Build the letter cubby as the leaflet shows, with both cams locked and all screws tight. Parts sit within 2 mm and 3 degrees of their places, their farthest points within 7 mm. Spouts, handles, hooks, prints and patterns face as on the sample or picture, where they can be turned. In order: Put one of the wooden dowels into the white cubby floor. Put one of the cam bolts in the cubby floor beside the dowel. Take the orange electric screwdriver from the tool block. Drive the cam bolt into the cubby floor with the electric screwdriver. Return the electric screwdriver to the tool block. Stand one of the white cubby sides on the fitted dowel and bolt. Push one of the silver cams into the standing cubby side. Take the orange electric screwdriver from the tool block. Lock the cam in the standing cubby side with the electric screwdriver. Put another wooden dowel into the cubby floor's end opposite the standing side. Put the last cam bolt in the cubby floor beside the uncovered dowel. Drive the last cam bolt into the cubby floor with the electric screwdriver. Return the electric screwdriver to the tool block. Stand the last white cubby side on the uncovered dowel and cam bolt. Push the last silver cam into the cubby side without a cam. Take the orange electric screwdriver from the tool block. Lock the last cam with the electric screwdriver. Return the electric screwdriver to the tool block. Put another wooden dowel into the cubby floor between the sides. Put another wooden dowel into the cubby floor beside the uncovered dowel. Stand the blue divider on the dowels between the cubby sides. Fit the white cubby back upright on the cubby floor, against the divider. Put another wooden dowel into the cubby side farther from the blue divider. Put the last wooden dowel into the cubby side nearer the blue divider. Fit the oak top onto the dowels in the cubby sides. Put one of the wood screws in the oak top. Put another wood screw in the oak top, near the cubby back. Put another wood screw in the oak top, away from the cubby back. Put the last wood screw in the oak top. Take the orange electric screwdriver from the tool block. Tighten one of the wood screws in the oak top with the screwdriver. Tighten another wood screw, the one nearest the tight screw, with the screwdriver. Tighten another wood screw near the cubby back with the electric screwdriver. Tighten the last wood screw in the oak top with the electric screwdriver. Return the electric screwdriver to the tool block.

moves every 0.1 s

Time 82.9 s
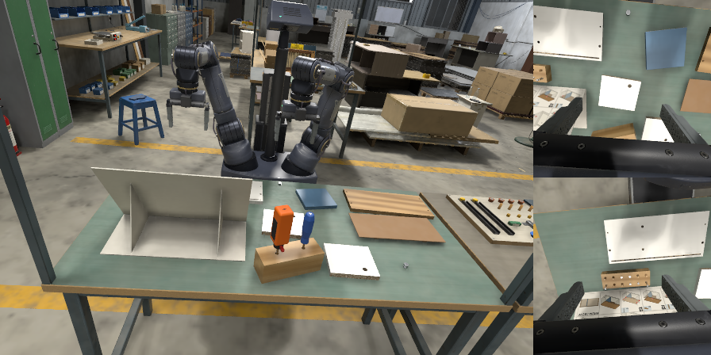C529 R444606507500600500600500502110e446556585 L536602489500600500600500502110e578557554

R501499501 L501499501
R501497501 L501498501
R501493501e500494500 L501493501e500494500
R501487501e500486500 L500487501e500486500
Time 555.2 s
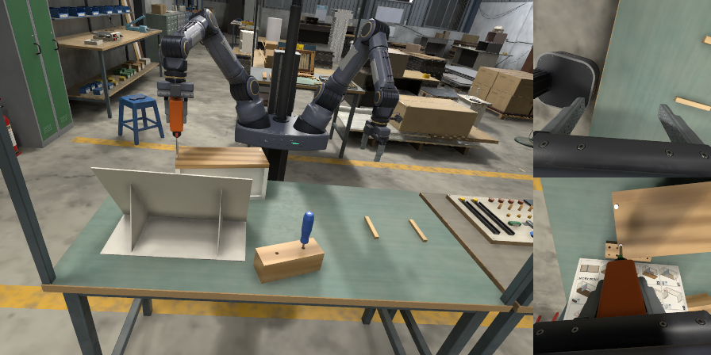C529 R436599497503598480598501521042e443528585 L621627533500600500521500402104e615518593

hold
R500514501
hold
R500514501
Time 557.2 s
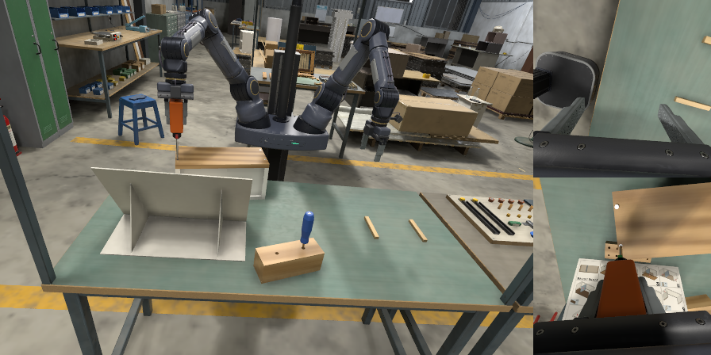C529 R436600497504598480598501522042e443529585 L621626533500600500521500402104e615518593

R499511501
R499506501
R500501501
R500499501
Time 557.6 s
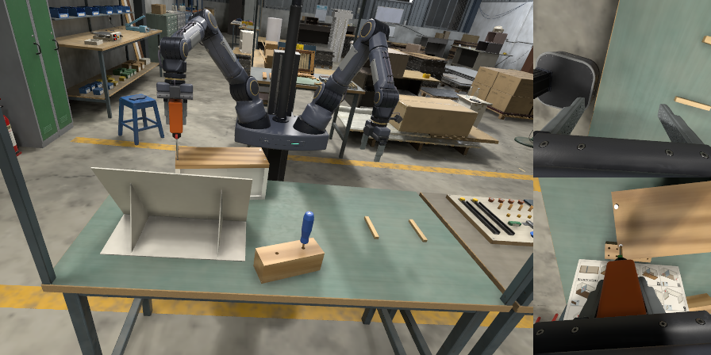C529 R436600497504598480598500520042e443529585 L621627532500600500521500402104e615518593

hold
hold
hold
R501489502
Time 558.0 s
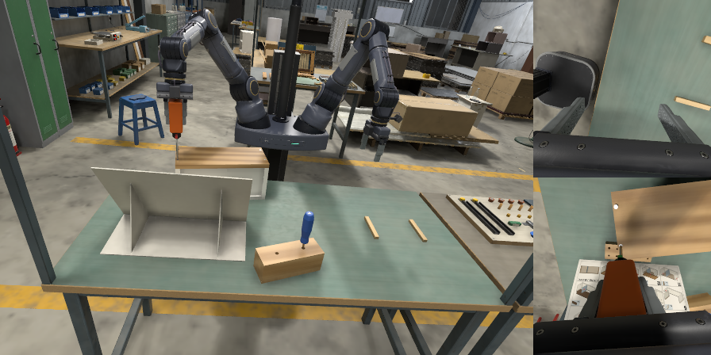C529 R436599497504598480598500520042e443529585 L621626533500600500521500402104e615518593

R500479504
R499474512
R496475523
R494484535
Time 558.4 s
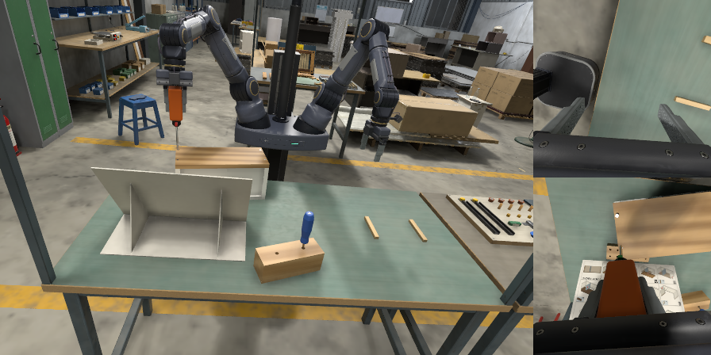C529 R434590506504598480598500520042e446523594 L621626533500600500521500402104e615518593

R493492542
R493497539
R495498529
R497499515
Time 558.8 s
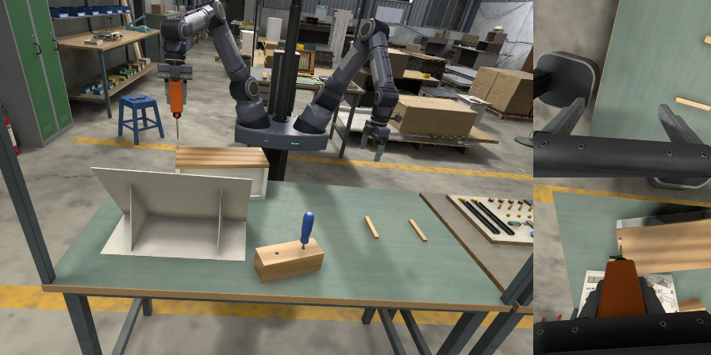C529 R432589518504598480598500520042e449519604 L621626533500600500521500402104e615518593

R499499505
hold
hold
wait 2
R501504501500501501500
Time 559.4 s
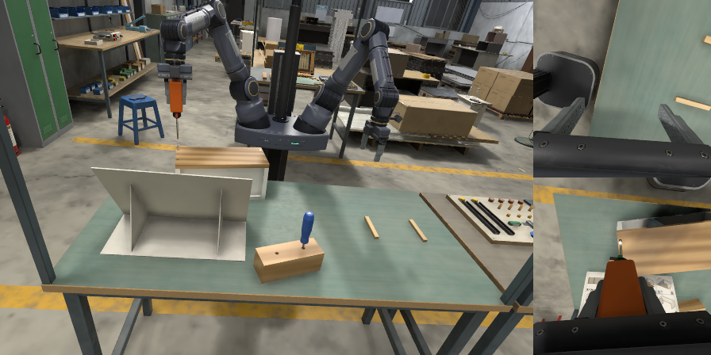C529 R431589518504598480598500520042e449519604 L621626533500600500521500402104e615518593

R501510501
R501510501
R501506501
R501505501
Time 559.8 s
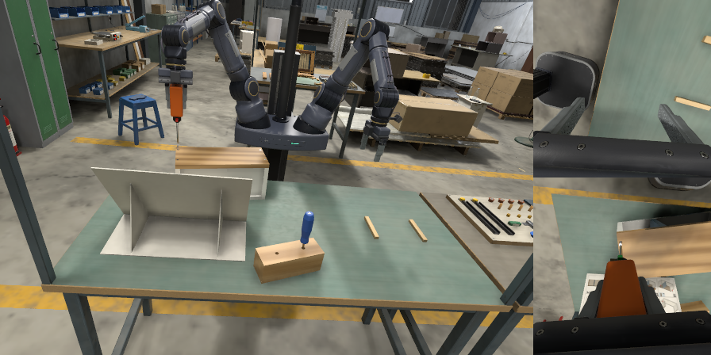C529 R432593518503598480598500519042e449519604 L621626533500600500521500402104e615518593

R500505501
R500505501
R501504502
R501503502
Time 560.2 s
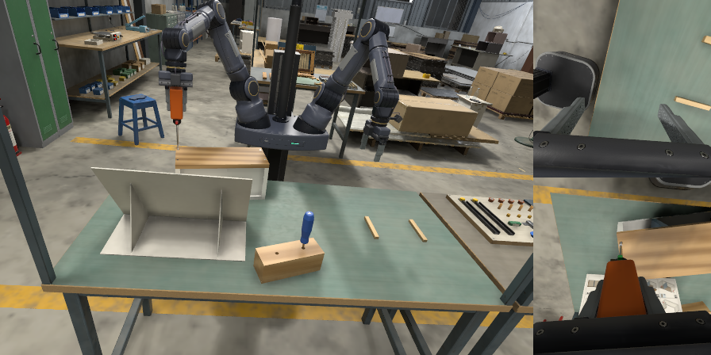C529 R432596518503598480598501519042e449519604 L621626533500600500521500402104e615518593

hold
R500501501
hold
hold
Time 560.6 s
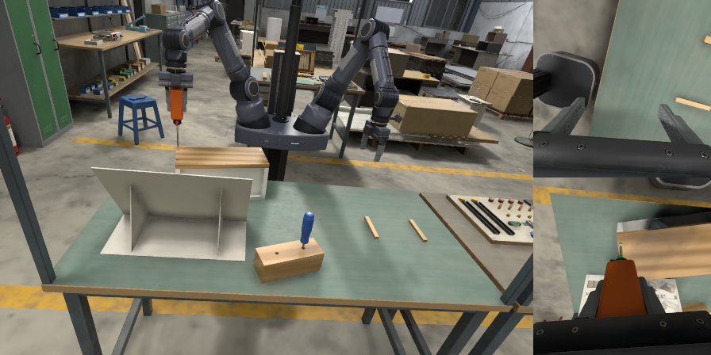C529 R432596518503598480598501519042e449520603 L621627533500600500521500402104e615518593

R500505501
R500509501
R500511502
R500512502
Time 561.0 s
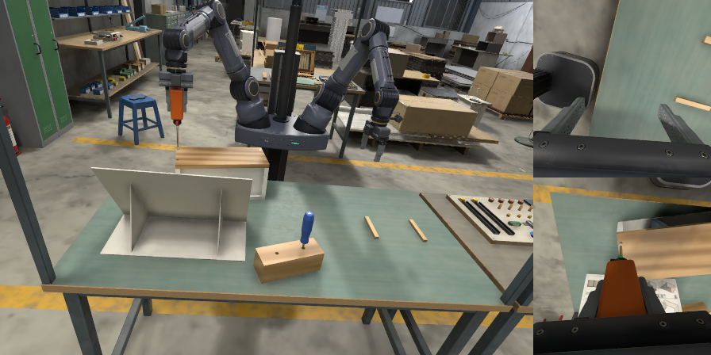C529 R432596518503598479598501519042e449519603 L621627533500600500521500402104e615518593

hold
R500513501
hold
R499513501
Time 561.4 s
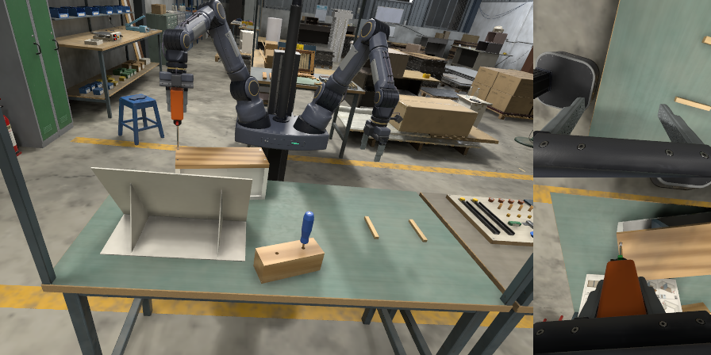C529 R432596518502598480598501519042e449520603 L621627533500600500521500402104e615518593

R499513501
hold
R499513501
R499513501
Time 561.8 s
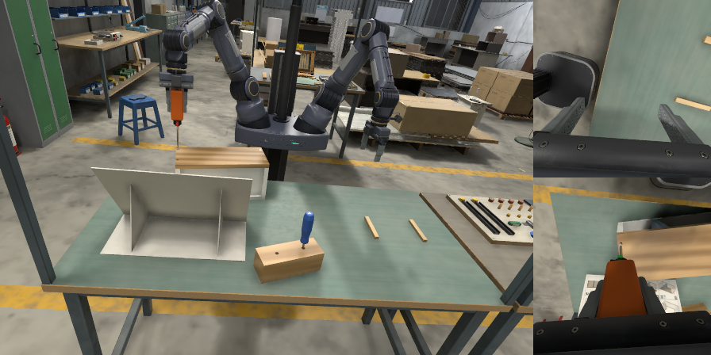C529 R432596518503598480598501519042e448520603 L621627533500600500521500402104e615518593

R500513501
R500513501
R499513501
R499513501
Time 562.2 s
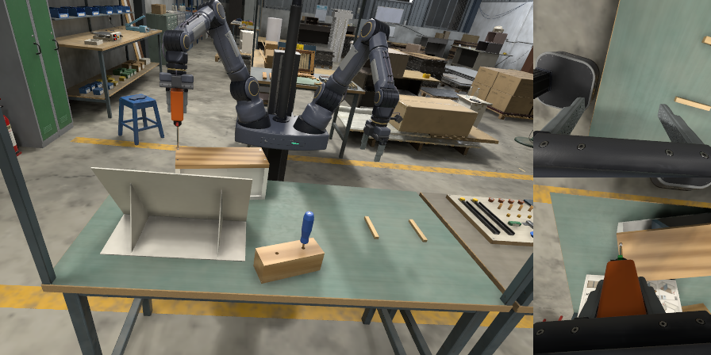C529 R432597518503598480598501519042e448520603 L621627533500600500521500402104e615518593

R499513501
R499513501
R499513501
R499513502
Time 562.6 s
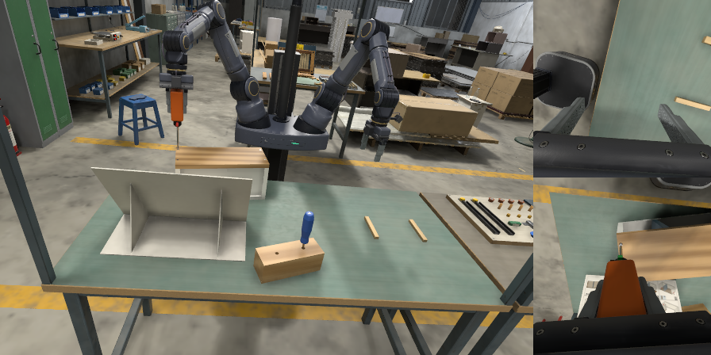C529 R432597518503598480598501520042e448520603 L621627533500600500521500402104e615518593

R499514502
hold
hold
R499514501
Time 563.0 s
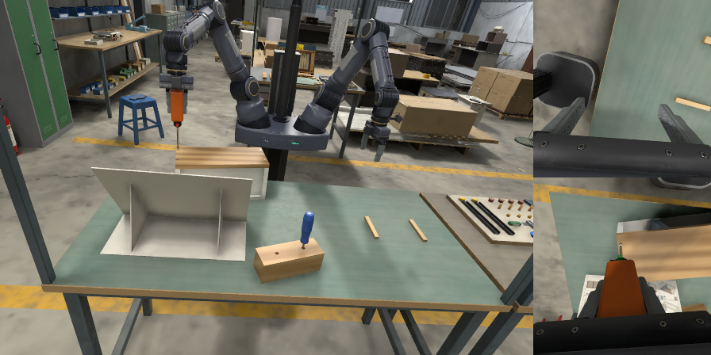C529 R432598518503598479598501520042e448520603 L621627533500600500521500402104e615518593

hold
hold
R499514501
hold
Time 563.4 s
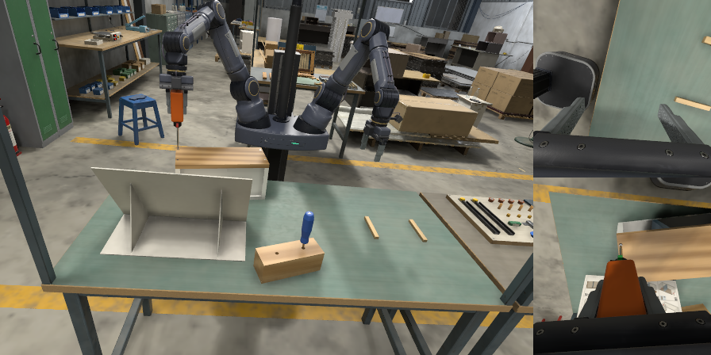C529 R432598518503598480598501520042e448520603 L621627533500600500521500402104e615518593

hold
R499514501
hold
R499514501
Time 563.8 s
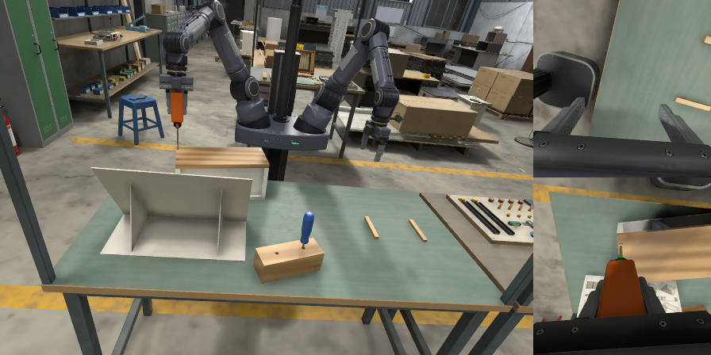C529 R432598518503598480598501520042e448520603 L621627533500600500521500402104e615518593

hold
R499514502
hold
R499514501
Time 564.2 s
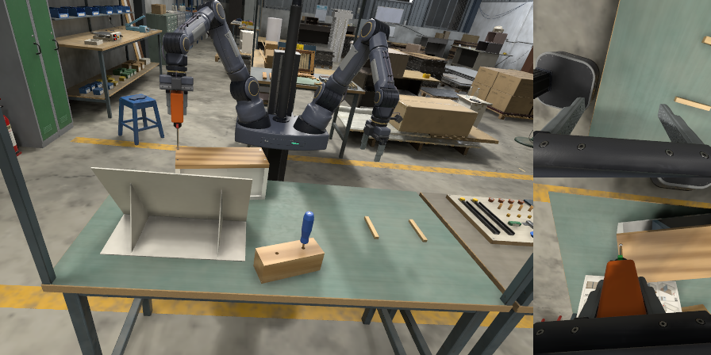C529 R432599518503598479598501520042e448520603 L621627533500600500521500402104e615518593

R499514501
hold
R499514502
R499515502
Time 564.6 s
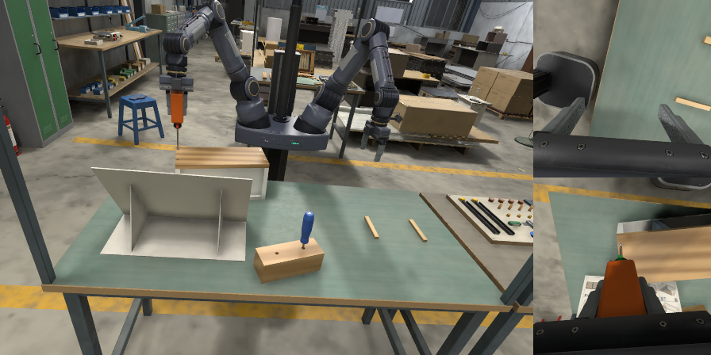C529 R432599518503598480598501520042e448520603 L621627533500600500521500402104e615518593

hold
hold
R499515501
hold
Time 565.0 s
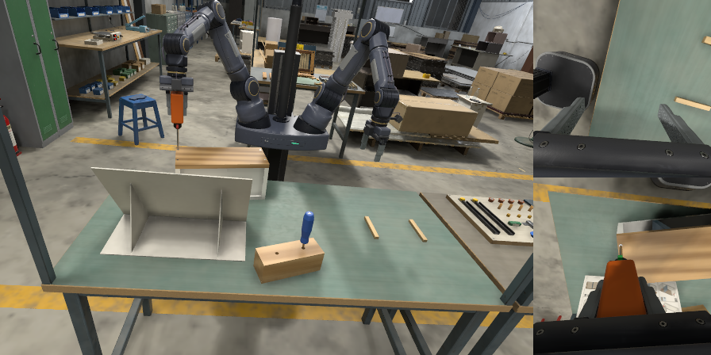C529 R432599518503598480598501520042e448520602 L621627533500600500521500402104e615518593

hold
hold
hold
hold
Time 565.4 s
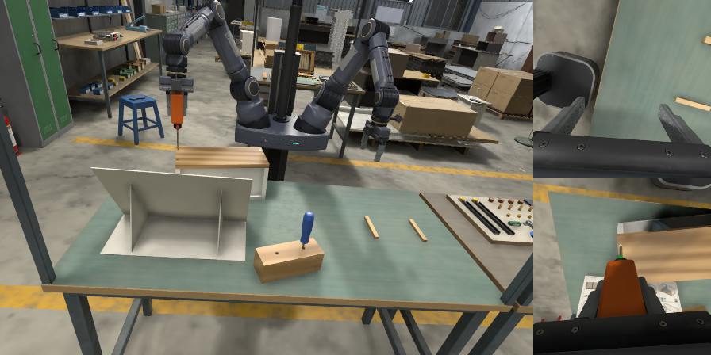C529 R432600518503598480598501520042e448520602 L621627533500600500521500402104e615518593

hold
hold
hold
hold
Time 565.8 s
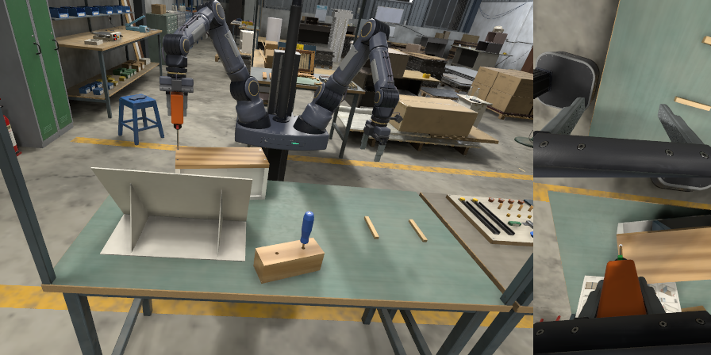C529 R432600518503598480598501521042e448520602 L621626533500600500521500402104e615518593

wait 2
R499512502
R499506502
R499501502
R500500501
R500499502
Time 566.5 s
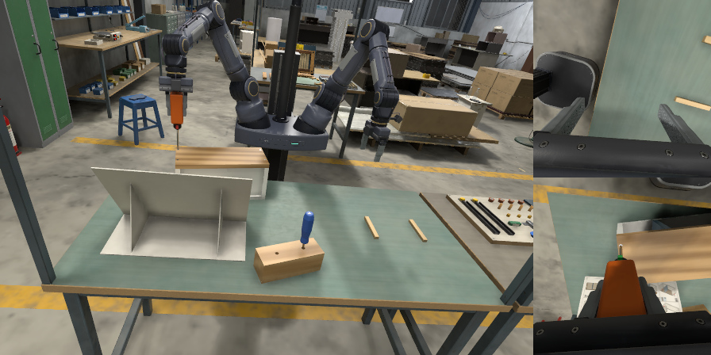C529 R432600518503598480598501519042e448520603 L621627532500600500521500402104e615518593

hold
hold
R500488502
R502476500
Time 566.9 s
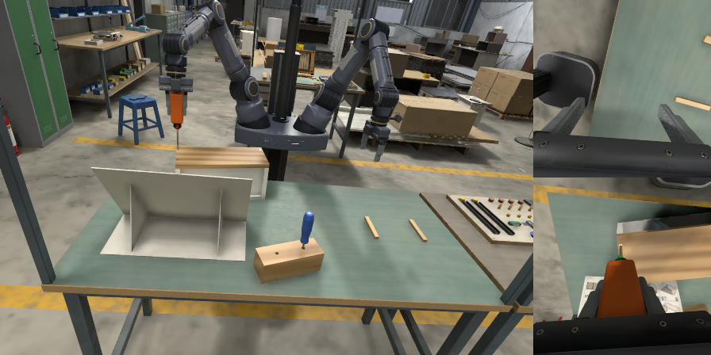C529 R431598518504598480598500519042e449520603 L621626532500600500521500402104e615518593

R509467492500498500500
R517467482500496500500
R526472472500495500500
R532479464500495500500e493511472
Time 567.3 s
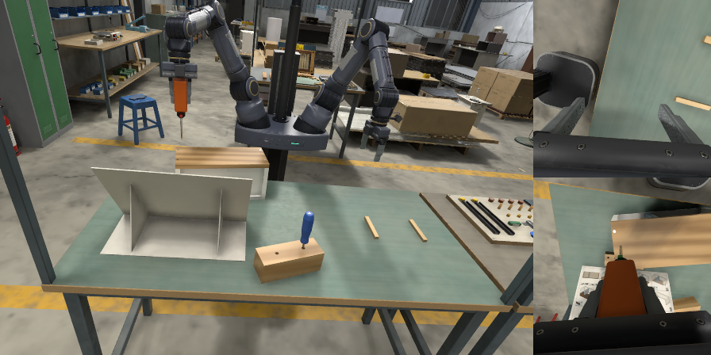C529 R438585511504598481597500523042e449520599 L621626533500600500521500402104e615518593

R535484460500495500500e494514465
R535489460499495500500e499515462
R536492460499495500500
R535494462499495500500
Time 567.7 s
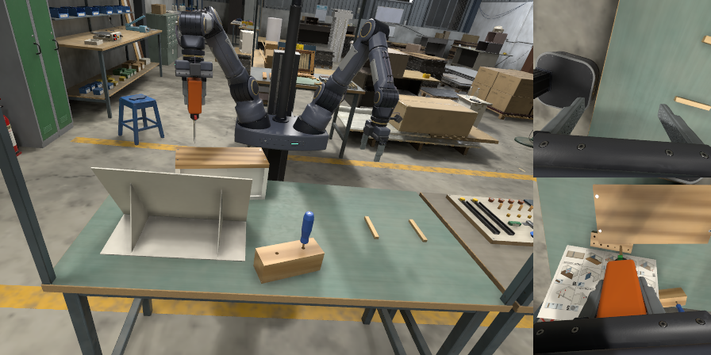C529 R454581493506598481595500531042e448527583 L621626533500600500521500402104e615518593

R530495467499496500500
R522497476500497500500
R512498488
hold
